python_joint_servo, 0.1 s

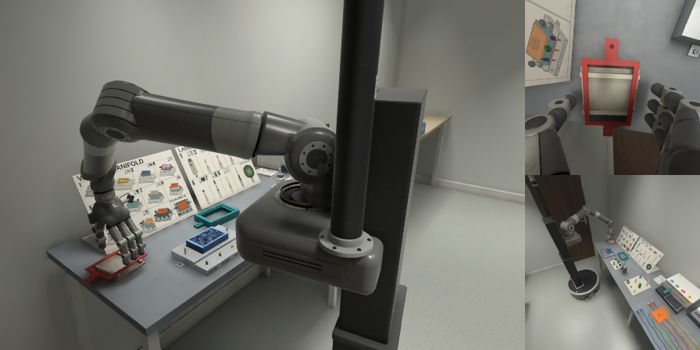R joints -31 74 -49 78 -104 -66 -10, 696 15 872, -3 -3 -100, -100 4 3, 125, tips 0 -75 176, 30 73 178, 0 73 178, -30 74 179. Torso joints 882. Base. Camera -165 668 1467, 42 -84 -34, -89 -45 -1
arm.servo_j([-0.542, 1.283, -0.850, 1.363, -1.816, -1.156, -0.176])
arm.gripper.move(0.125)
arm.move_thumb(0.000, -0.075, 0.176)
arm.move_index(0.030, 0.073, 0.178)
arm.move_middle(0.000, 0.073, 0.178)
arm.move_ring(-0.030, 0.074, 0.179)
torso.move(0.882)
base.move(0.000, 0.000, 0.000)

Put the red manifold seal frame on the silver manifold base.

arm.servo_j([-0.521, 1.302, -0.828, 1.339, -1.797, -1.148, -0.185])
arm.gripper.move(0.126)
arm.move_thumb(0.000, -0.076, 0.176)
arm.move_index(0.030, 0.074, 0.178)
arm.move_middle(0.000, 0.074, 0.178)
arm.move_ring(-0.030, 0.073, 0.179)
